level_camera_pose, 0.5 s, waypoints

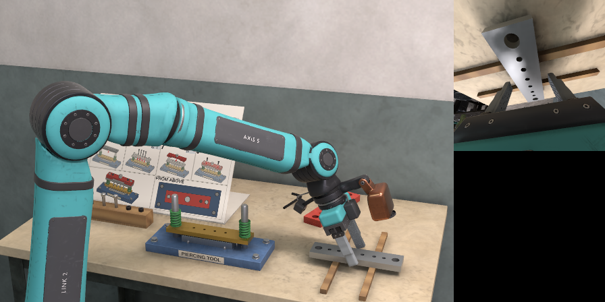R 273 744 1361, 42 89 -16, 36 0 93, 74. Camera 776, 0 35 94, 100 1 0
R568686590542589484536500593074

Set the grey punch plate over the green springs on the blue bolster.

R568687590542589484536500593040
